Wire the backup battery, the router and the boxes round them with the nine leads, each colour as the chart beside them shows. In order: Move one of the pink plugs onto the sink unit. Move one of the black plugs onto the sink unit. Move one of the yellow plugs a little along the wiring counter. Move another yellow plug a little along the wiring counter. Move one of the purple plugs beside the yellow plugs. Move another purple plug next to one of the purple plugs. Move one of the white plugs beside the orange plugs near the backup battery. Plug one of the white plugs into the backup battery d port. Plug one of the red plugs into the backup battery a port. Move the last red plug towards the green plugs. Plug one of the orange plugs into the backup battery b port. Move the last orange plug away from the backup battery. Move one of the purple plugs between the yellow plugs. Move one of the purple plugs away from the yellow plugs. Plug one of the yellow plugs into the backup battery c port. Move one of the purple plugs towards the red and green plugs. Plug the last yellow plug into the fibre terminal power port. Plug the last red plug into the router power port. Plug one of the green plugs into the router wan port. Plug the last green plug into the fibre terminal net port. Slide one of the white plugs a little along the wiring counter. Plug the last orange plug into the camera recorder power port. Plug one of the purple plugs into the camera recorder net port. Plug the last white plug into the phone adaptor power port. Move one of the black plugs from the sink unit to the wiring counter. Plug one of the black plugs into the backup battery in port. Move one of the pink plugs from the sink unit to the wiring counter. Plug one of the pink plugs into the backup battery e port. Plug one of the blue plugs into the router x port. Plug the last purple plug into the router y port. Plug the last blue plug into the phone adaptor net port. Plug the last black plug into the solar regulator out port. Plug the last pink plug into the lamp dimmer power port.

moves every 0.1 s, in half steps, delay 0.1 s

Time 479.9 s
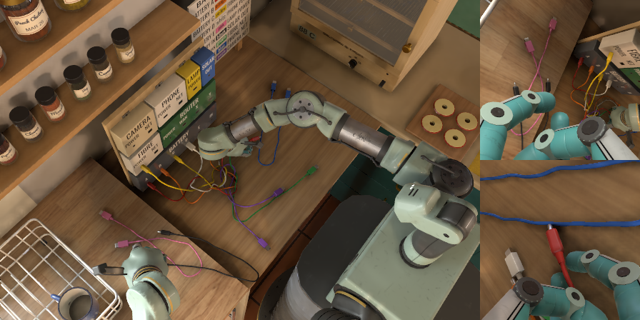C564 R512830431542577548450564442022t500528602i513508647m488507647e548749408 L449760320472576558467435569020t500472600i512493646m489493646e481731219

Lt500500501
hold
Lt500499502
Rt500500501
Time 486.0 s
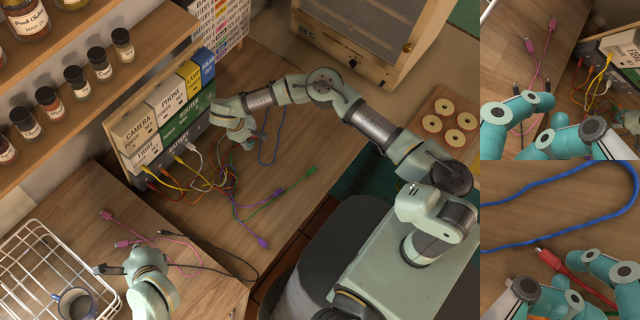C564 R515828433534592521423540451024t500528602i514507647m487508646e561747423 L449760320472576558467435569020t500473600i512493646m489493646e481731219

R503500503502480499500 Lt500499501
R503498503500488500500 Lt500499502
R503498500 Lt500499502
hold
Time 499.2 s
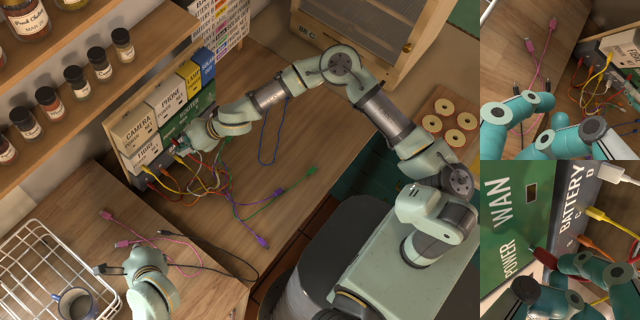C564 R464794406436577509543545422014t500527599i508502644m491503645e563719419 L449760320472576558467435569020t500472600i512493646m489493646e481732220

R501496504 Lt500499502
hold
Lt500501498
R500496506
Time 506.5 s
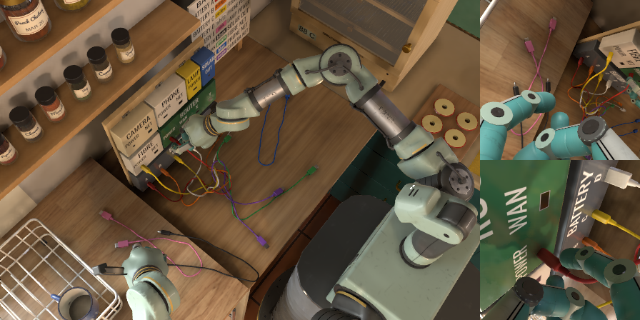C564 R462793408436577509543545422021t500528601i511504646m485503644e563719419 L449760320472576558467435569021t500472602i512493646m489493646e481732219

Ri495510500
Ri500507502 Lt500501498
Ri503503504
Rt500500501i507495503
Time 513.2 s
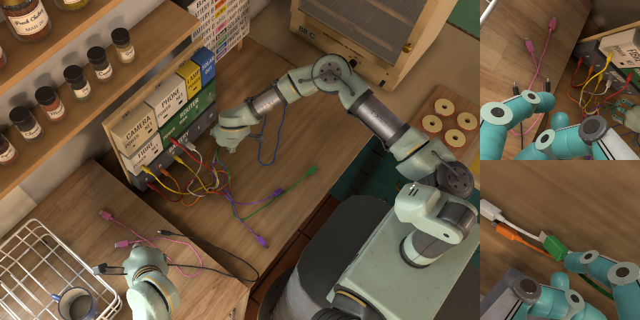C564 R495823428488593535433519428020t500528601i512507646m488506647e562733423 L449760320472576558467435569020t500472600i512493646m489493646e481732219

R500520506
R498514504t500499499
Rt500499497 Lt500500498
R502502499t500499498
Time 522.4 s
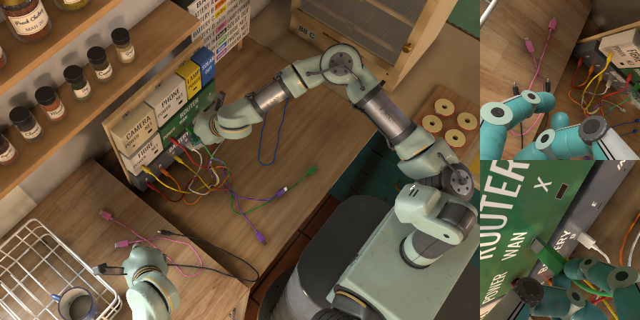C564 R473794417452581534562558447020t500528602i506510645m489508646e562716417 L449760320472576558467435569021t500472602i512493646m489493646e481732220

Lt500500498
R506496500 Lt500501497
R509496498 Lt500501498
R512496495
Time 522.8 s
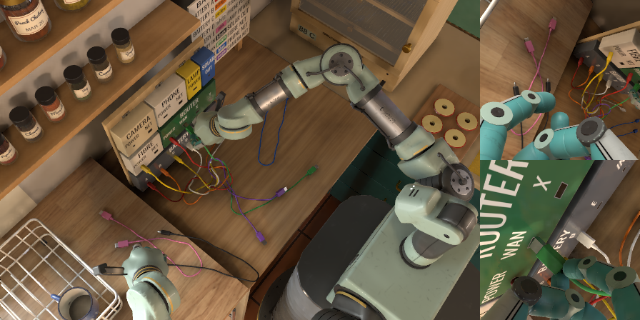C564 R473794416452581534562558447017t500528600i506508645m489506646e563716417 L449760320472576558467435569020t500472600i512493646m489493646e481732220

R513496494
Lt500500501
R509496495
Lt500499502
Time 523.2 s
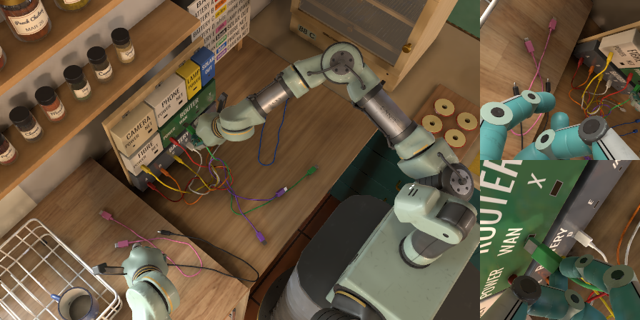C564 R474793416452581534562559448015t500527600i506505645m489504646e563715418 L449760320472576558467435569020t500472600i512493646m489493646e481732219

hold
hold
Lt500501498
R504496502496498495500
R505494503490496488500
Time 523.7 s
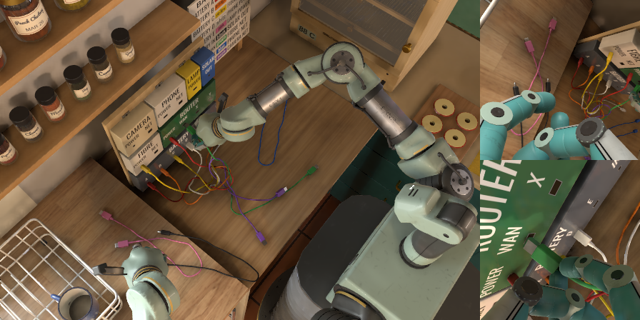C564 R475793416452581534562559448015t500528600i506505644m489504646e563715418 L449760320472576558467435569021t500472601i512493646m489493646e481732219

R504490507482494479500
R504488507478494471500
R501486507476492468500
R503488503476492468500 Lt500499501
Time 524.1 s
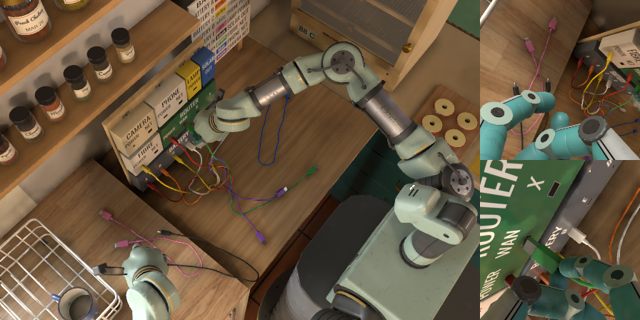C564 R475793416461589526569546445015t500528600i506505644m489504646e562716417 L449760320472576558467435569020t500473600i512493646m489493646e481732219

R501490502479492475500 Lt500499502
Rt500500499i494497496m506499497 Lt500499502
hold
R506496500t500500499 Lt500501498
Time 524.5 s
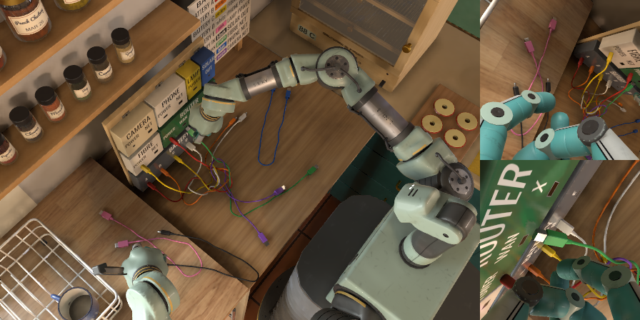C564 R475792416473595515577531444012t500528600i503503643m492504645e560718416 L448760320472576558467435569021t500472602i512493646m489493646e481732219

hold
hold
R503498500t500500501i510505504m495504502
Rt500500502
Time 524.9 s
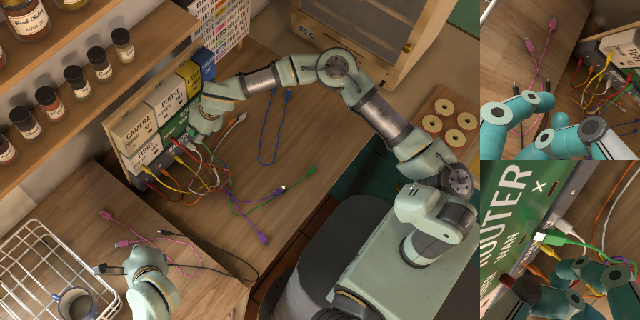C564 R475792416473595514577531444012t500528599i503503643m492504644e560718416 L449760320472576558467435569020t500473600i512493646m489493646e481732219

Lt500500501
Rt500501502 Lt500499501
Lt500499502
Rt500500498 Lt500499502
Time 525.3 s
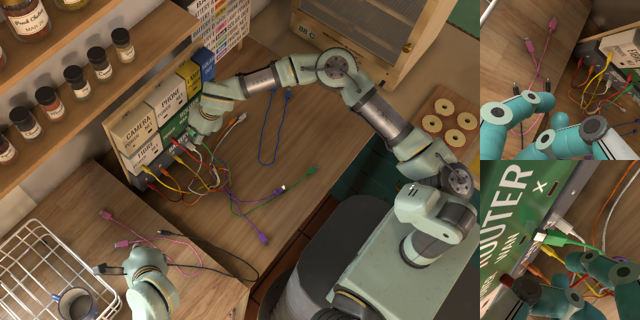C564 R475792416473595515577531444023t500528602i513507646m487507646e560718416 L449760320472576558467435569020t500472601i512493646m489493646e481732219

hold
Lt500501498
hold
hold
Rt500500501
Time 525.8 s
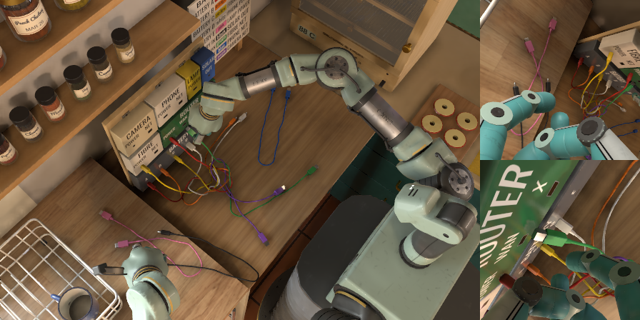C564 R475792416473595515577531444023t500528599i513508647m487507646e560718416 L449760320472576558467435569020t500473600i512493646m489493646e481732219

hold
Rt500500502 Lt500500501
Rt500500502 Lt500499501
R504498499501500502500 Lt500499502
R507500496507500505500 Lt500499502
R510502494516498510500
R515506493527498517500 Lt500501498
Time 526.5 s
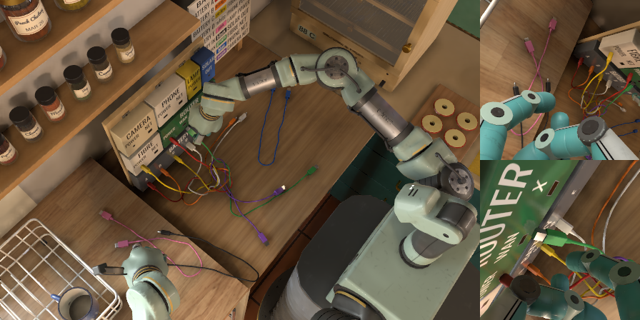C564 R475792416472595516576532444023t500528602i513508647m487507646e561718416 L449760320472576558467435569021t500472602i512493646m489493646e481732219

R517510489536496522500
R518514487539498525500
R517516486543498526500
R514518488543500526500
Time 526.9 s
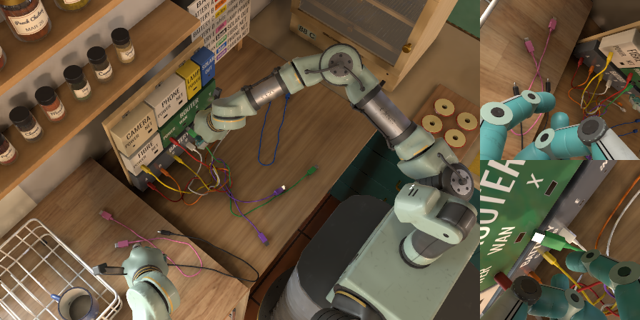C564 R477794415461586533572551453023t500528602i513508647m487507646e561713415 L449760320472576558467435569020t500473600i512493646m489493646e481732219

R511520491544500528500 Lt500500501
R505522496544502528500 Lt500499501
R502522499544504528500 Lt500499502
R498522501543506526500 Lt500499502
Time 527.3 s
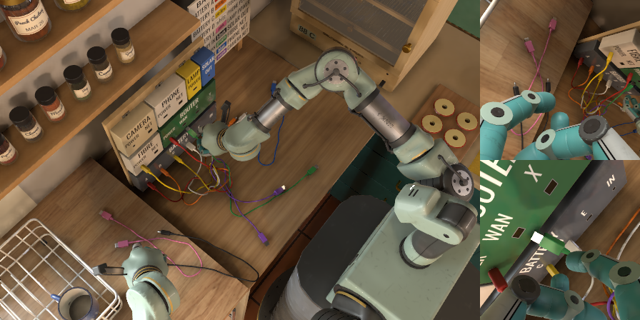C564 R478797415450569552563570468023t500528602i513508647m487508646e556712408 L449760320472576558467435569020t500472601i512493646m489493646e481732219

R498520501538506523500
R498514501530504517500 Lt500500498
R500508500520502512500 Lt500501497
Lt500501498
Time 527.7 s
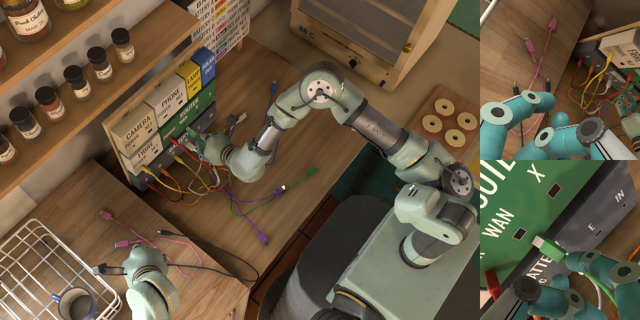C564 R477800415444551566554582482023t500528602i513508647m487508646e549717401 L448760320472576558467435569021t500472601i512493646m489493646e481732220

hold
R503498500
Lt500500501
hold
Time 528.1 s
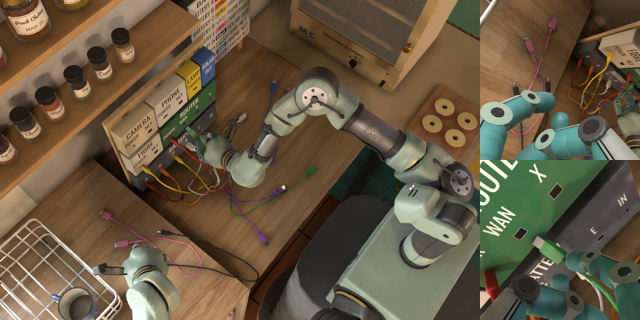C564 R477800415443548567552584484023t500528602i513508647m487508646e548717400 L449760320472576558467435569020t500472600i512493646m489493646e481732220

R503498500 Lt500499502
R500502503
R498506507
R493512511 Lt500500498
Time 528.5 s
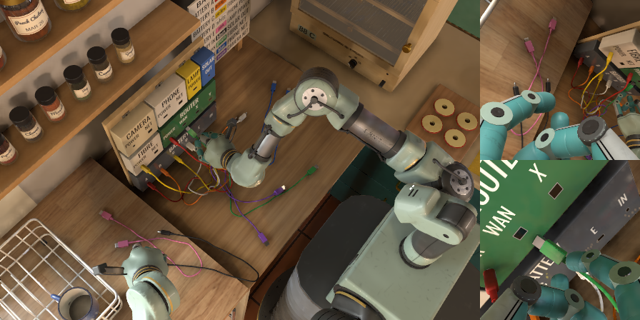C564 R476800416443548567552584484023t500528602i513508647m487508646e548718400 L449760320472576558467435569021t500472602i512493646m489493646e481732220

R492514512
R492514512 Lt500501498
R493512511501502502500
hold
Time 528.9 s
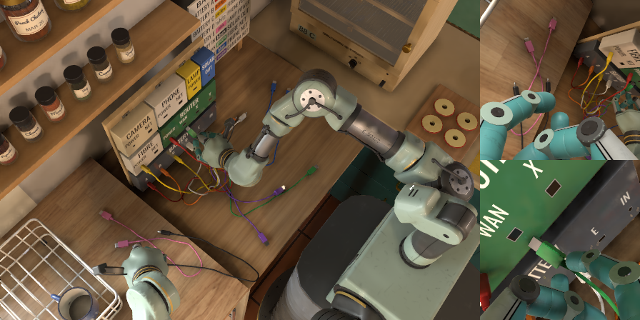C564 R475803417443548567552584484023t500528602i513508647m487508646e547721401 L449760320472576558467435569020t500472600i512493646m489493646e481732220

Lt500500501
hold
R503498500 Lt500499502
Lt500499502
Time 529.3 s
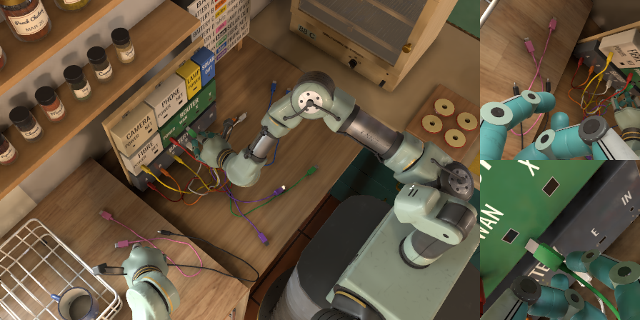C564 R474804418444547568551584484023t500528602i513508647m487508646e547722400 L449760320472576558467435569020t500472600i512493646m489493646e481732220

hold
Lt500501498
R503498500
hold
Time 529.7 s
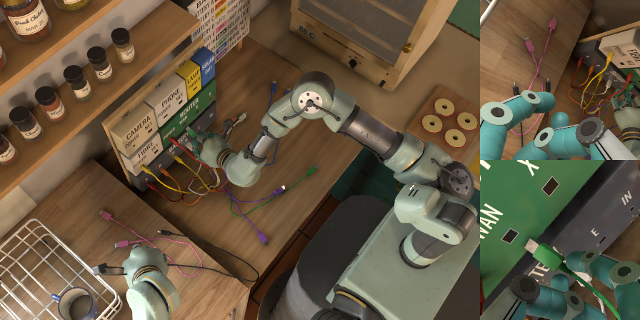C564 R474804418444547568551584484023t500528602i513508647m487508646e547722400 L449760320472576558467435569021t500472601i512493646m489493646e481732220

hold
hold
Ri488493494m512493494 Lt500500501
hold
Ri488493494m512493494 Lt500499502
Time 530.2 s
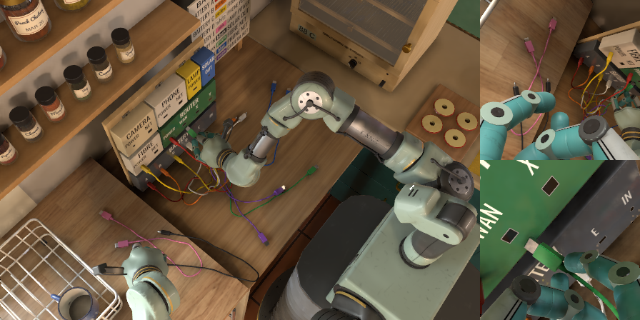C564 R474804418444547568551584484013t500528602i507504644m493503644e547722400 L449760320472576558467435569020t500472600i512493646m489493646e481732220

Ri488494494m511494495 Lt500499502
Ri487496493m513496494
Rt500500499i485497491m515498492 Lt500500498
Rt500500498i483499490m518500490
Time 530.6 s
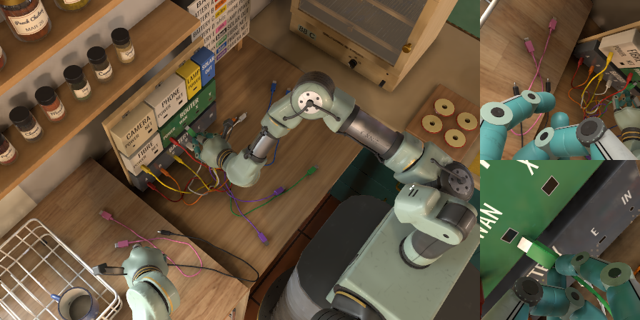C564 R474804418444547568551584484011t500528602i507500644m493500644e547722400 L449760320472576558467435569021t500472602i512493646m489493646e481732220

Ri482501490m519502490 Lt500501498
Ri481502490
hold
Lt500500501
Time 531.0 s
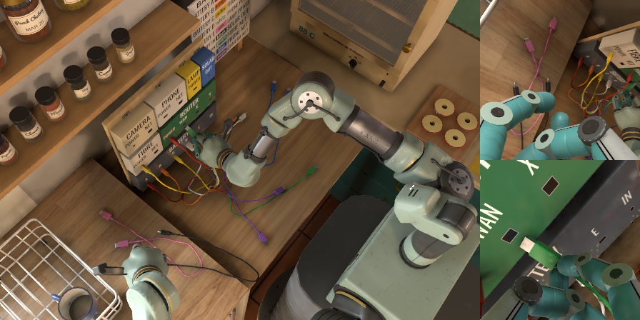C564 R474804418444547568551584484012t500528600i506503644m494503644e547722400 L449760320472576558467435569020t500472600i512493646m489493646e481732220

hold
Lt500499502
hold
Rt500501503i507504500m493504500
Rt500500499 Lt500500498
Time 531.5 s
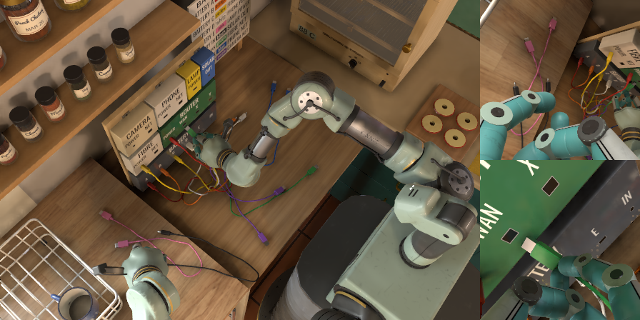C564 R474804418444547568551584484012t500528600i506504645m494503645e547722400 L449760320472576558467435569021t500472602i512493646m489493646e481732220

hold
Rt500499498i508503501m492504501 Lt500501498
R504498499i503501502m497501502
Ri501500502m499500502
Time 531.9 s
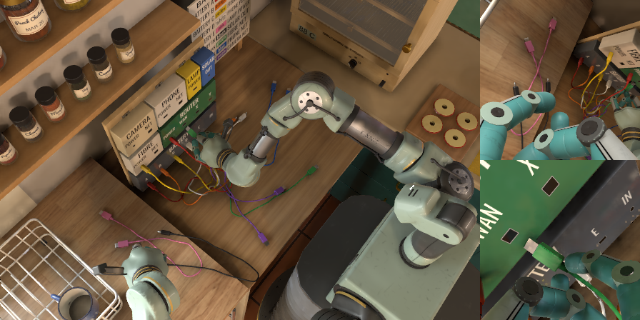C564 R474804418444547568551584484024t500528599i514508645m486508645e547722400 L449760320472576558467435569020t500472600i512493646m489493646e481732220

Rt500500501i499500502 Lt500500501
hold
Rt500501502i499500500m501500500 Lt500499502
Rt500501502 Lt500499502
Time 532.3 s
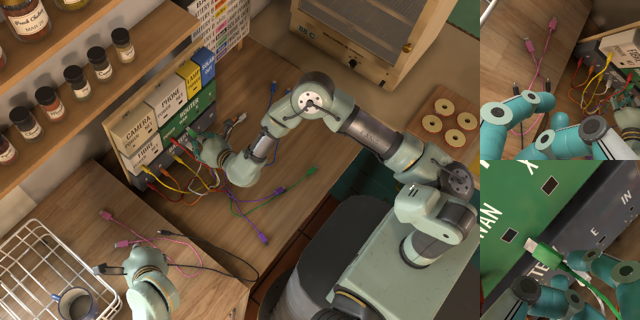C564 R474804418444547568551584484024t500528600i514508647m486508646e547722400 L449760320472576558467435569020t500472600i512493646m489493646e481732220

hold
Lt500501498
hold
hold
R503498503
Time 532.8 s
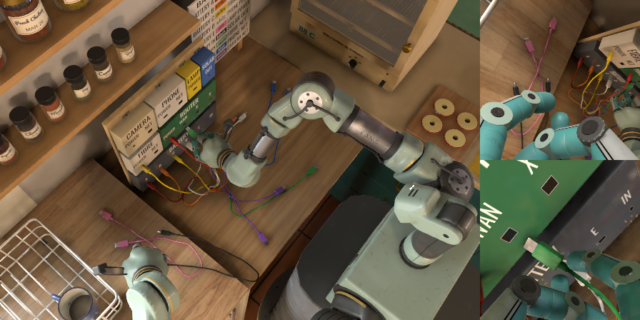C564 R474804418444547568551584484024t500529602i514508646m486508646e547722400 L449760320472576558467435569020t500472600i512493646m489493646e481732220

R502500506
Lt500500501
hold
Lt500499502
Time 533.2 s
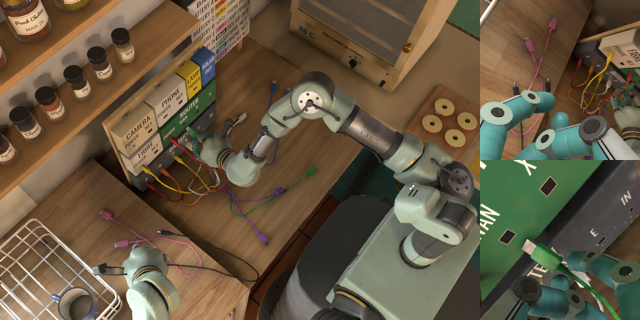C564 R474805419444547568551584484024t500529602i514508646m486508646e547722401 L449760320472576558467435569020t500472600i512493646m489493646e481732220

Lt500499502
hold
Lt500500498
hold
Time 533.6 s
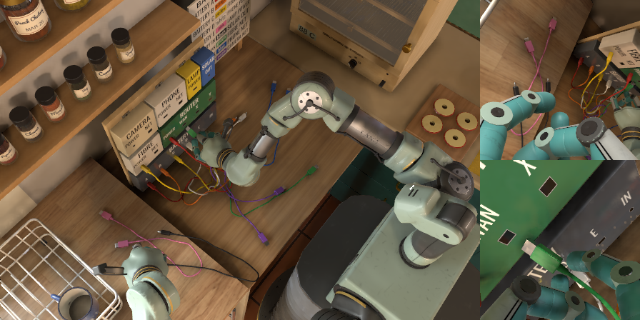C564 R474805419444547568551584484024t500529602i514508646m486508646e547722401 L449760320472576558467435569021t500472601i512493646m489493646e481732220

Ri488493495m512493495 Lt500501498
R503498500
Ri488493494m512493494
Ri487494493m513494493 Lt500500501
Ri486496492m514496492
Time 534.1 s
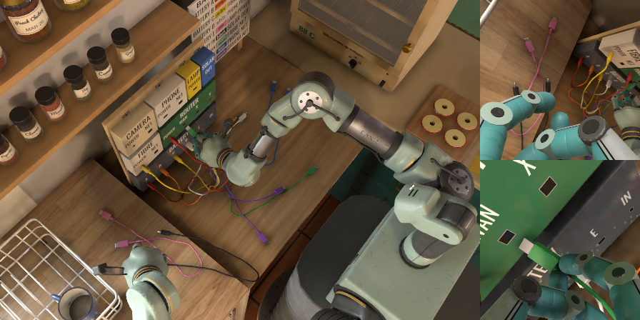C564 R474805419444547568551584484015t500529602i508502644m492502644e547723401 L449760320472576558467435569020t500472600i512493646m489493646e481732220

Rt500500499m513497493 Lt500499502
Rt500499498i487498493
hold
Lt500500498
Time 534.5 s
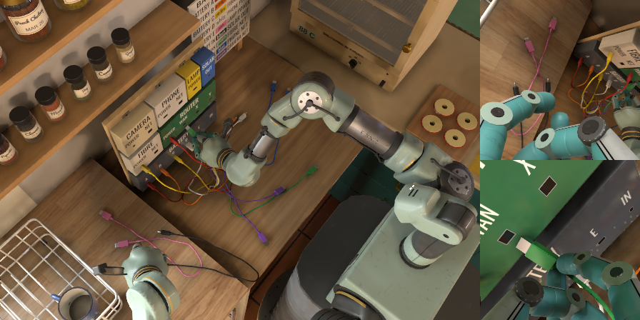C564 R474805419444547568551584484013t500528600i508501644m492501644e547723401 L449760320472576558467435569021t500472602i512493646m489493646e481732220

hold
Lt500501498
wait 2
R504496502497502500500 Lt500500501
R507494502493506498500e500494497
R511492504488514495500 Lt500499502
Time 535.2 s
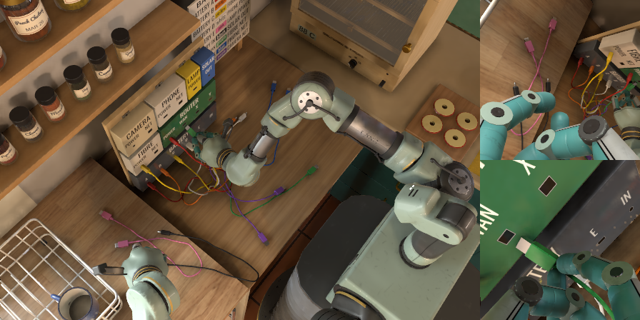C564 R474805419445548568552584483013t500527600i508501644m492501644e547722401 L449760320472576558467435569020t500472600i512493646m489493646e481732220

R515490506482520491500 Lt500499502
R518488509478526490500
R520488512473530489500 Lt500501498
R522490513471532490500
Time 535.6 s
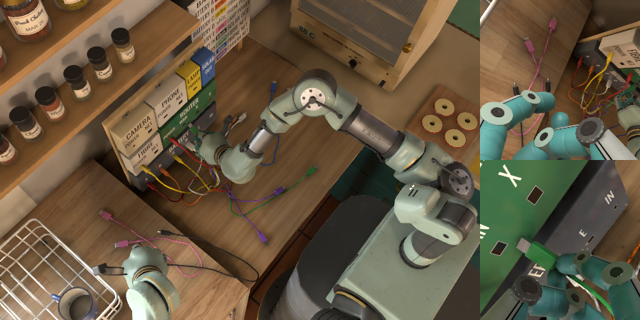C564 R477804420456558569552579468013t500528600i508501644m492501644e548720402 L449760320472576558467435569021t500471602i512493646m489493646e481732220

R523492515469534492500
R524494513472536495500
R524498513472536498500
R524502513472536500500 Lt500500501
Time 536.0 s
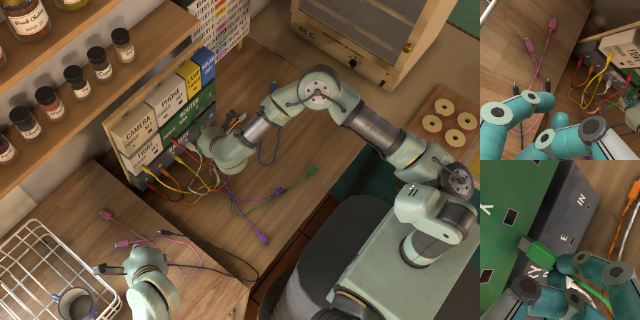C564 R480803422471570565547570446013t500527600i508501644m492501644e550720405 L449760320472576558467435569020t500473600i512493646m489493646e481732220

R524504513473538502500
R526508515474538503500 Lt500499502
R524510516475540505500 Lt500499502
R524514516475540508500
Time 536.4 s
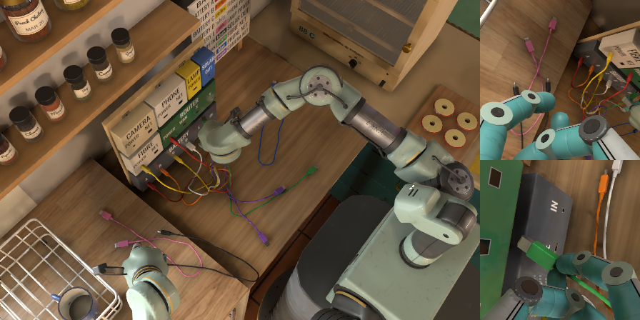C564 R484805424483579559532561428013t500528600i508501644m492501644e552722408 L449760320472576558467435569021t500472602i512493646m489493646e481732220

R524516516476540509500 Lt500500498
R524518516475542511500
R524520513476542512500 Lt500501498
R523522515478542514500
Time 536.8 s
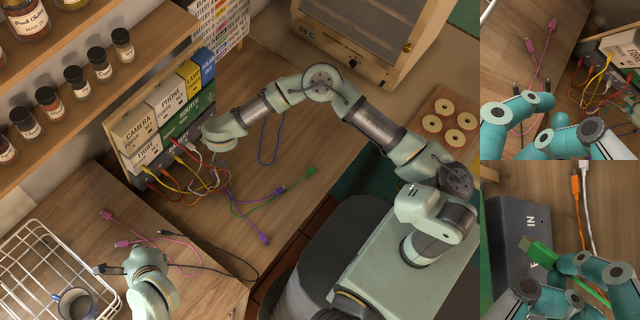C564 R487808427492586551511551415013t500528600i508501644m492501644e554726413 L449760320472576558467435569021t500472600i512493646m489493646e481732219

R523524512479542515500
R523528512479542515500 Lt500500501
R523532509480544517500
R522534510481544518500 Lt500499502
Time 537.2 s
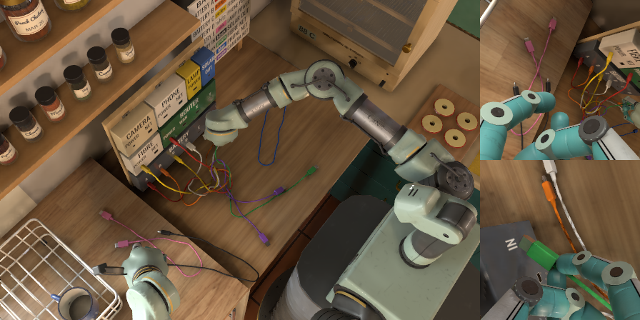C564 R491813428495591542487541410013t500527600i508501644m492501644e557731417 L449760320472576558467435569020t500472600i512493646m489493646e481732219

R519536507483544520500 Lt500499502
R519536507484544521500
R518536503484544521500 Lt500500498
R517534501487542522500 Lt500501497
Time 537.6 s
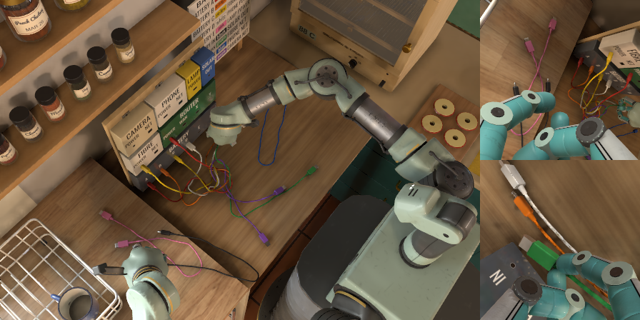C564 R493819429494594534461530413013t500528600i508501644m492501644e561736422 L449760320472576558467435569021t500471602i512493646m489493646e481732219

R516532500488538520500 Lt500501498
R513526500490532516500
R510518499493522511500
R507510499495514507500 Lt500500501
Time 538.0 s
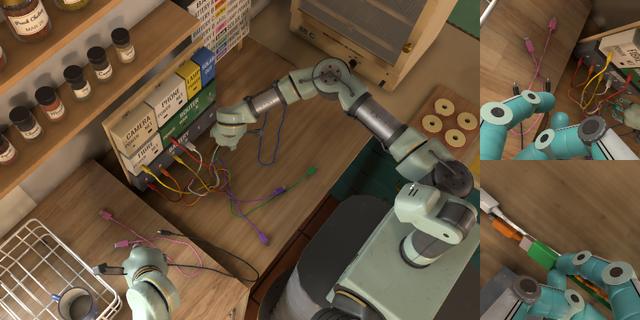C564 R495824429492595530442520421013t500527600i508501644m492501644e564741425 L449760320472576558467435569020t500472600i512493646m489493646e481732219

hold
R504500499 Lt500499502
hold
hold
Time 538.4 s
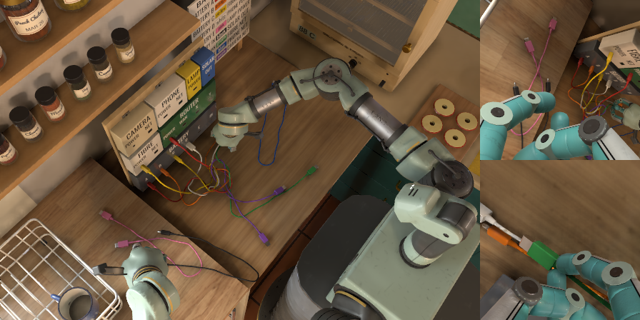C564 R495825429491595529440518422013t500528600i508501644m492501644e564742426 L449760320472576558467435569021t500472602i512493646m489493646e481732219

Lt500501498
Ri507504500m493504500
Rt500500501
hold
Rt500501502i507505502m493505502
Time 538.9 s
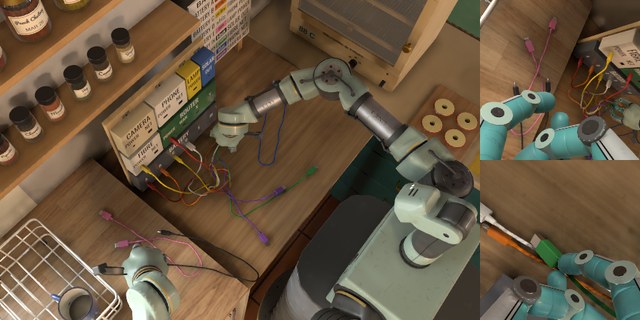C564 R495825429491595529440518422019t500528601i512503643m488503643e564742426 L449760320472576558467435569020t500473600i512493646m489493646e481732219

Ri502503502m498503502
Rt500500498i500503502m500503502 Lt500499501
Ri498501502m502501502 Lt500499502
Lt500499502
